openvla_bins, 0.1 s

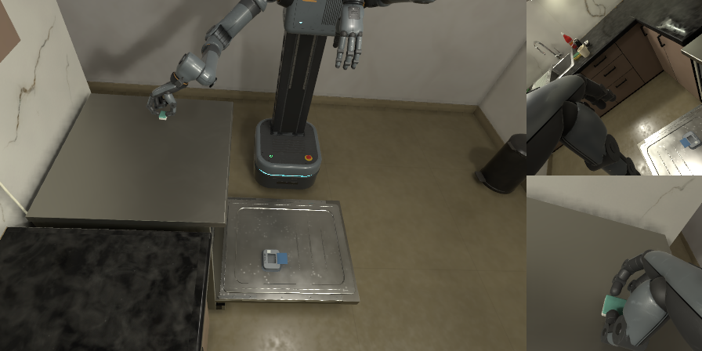R -376 -224 1221, -11 87 49, -98 -18 11, 11, tips 17 27 108, 25 63 109, 6 45 64, -14 42 57. L 234 -377 1010, -9 64 76, -2 -77 64, 96, tips 17 13 122, 29 -106 123, 6 -107 125, -18 -107 121. Camera 1720, 9 -64 -76

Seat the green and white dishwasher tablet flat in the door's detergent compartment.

144 134 124 129 119 117 0 128 128 128 128 128 128 128 128 128 128 128 128 128 128 128 128 128 128 255 128 128 128 128 128 128 128 128 128 128 128 128
